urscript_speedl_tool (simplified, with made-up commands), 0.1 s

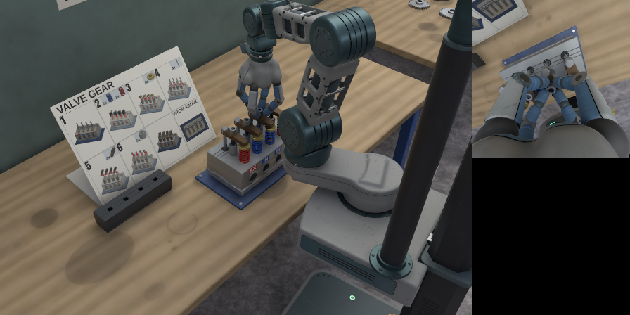R 56 802 1098, 0 100 0, 93 0 -37, 19, tips 0 -18 157, 18 0 157, 0 20 157, -20 0 157. Base. Camera 996, -1 67 75, 100 1 0

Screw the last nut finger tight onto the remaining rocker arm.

speedl(in_tool([-0.003, 0.003, -0.002, 0.00, 0.01, -2.07]), a=5)
rq_move(219)
set_thumb([0.000, 0.000, 0.000])
set_index([0.000, 0.000, 0.000])
set_middle([0.000, 0.000, 0.000])
set_ring([0.000, 0.000, 0.000])
set_base([0.000, 0.000, 0.00])
